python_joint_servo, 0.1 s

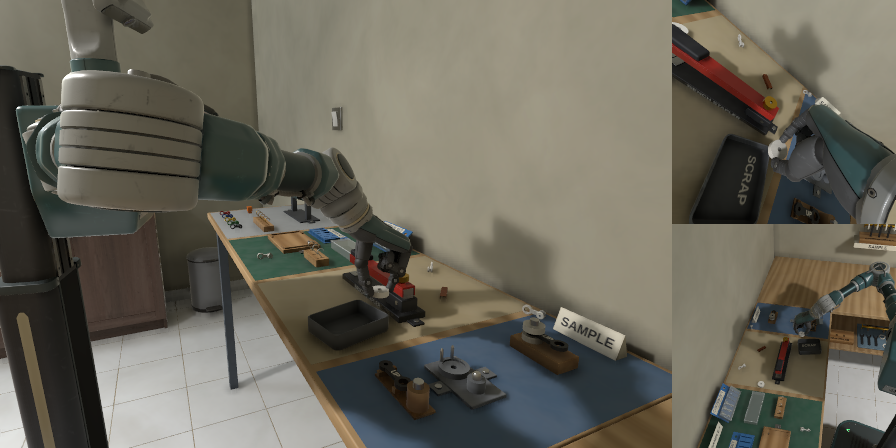R joints 101 65 -111 123 -124 54 -123, 510 -182 85, 1 -1 -100, 97 22 1, 15, tips 14 24 125, 15 63 125, 6 45 62, -10 43 56, -22 42 51. Torso joints 641. Camera 310 -812 358, 18 95 -24, 98 -19 -1
arm.servo_j([1.763, 1.138, -1.929, 2.138, -2.156, 0.951, -2.150])
arm.gripper.move(0.015)
arm.move_thumb(0.014, 0.024, 0.125)
arm.move_index(0.015, 0.063, 0.125)
arm.move_middle(0.006, 0.045, 0.062)
arm.move_ring(-0.010, 0.043, 0.056)
arm.move_little(-0.022, 0.042, 0.051)
torso.move(0.641)

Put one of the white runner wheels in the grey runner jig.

arm.servo_j([1.780, 1.206, -1.947, 2.022, -2.051, 0.864, -2.352])
arm.gripper.move(0.000)
arm.move_thumb(0.017, 0.040, 0.121)
arm.move_index(0.018, 0.049, 0.121)
arm.move_middle(0.006, 0.045, 0.063)
arm.move_ring(-0.010, 0.044, 0.055)
arm.move_little(-0.021, 0.042, 0.051)
